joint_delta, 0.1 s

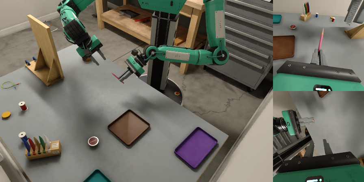R joints 56 35 -54 89 89 -103 -2, 576 -171 1000, -33 32 -89, 69 -56 -45, 33. L joints 32 22 -64 106 11 -49 34, 570 -64 906, 62 -55 -56, -66 -75 0, 6. Torso joints 736. Base. Camera 1304 264 1618, -67 -22 -71, -34 94 3

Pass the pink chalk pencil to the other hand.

R523480470464512514461500 L473466498497433522512494 B500500500
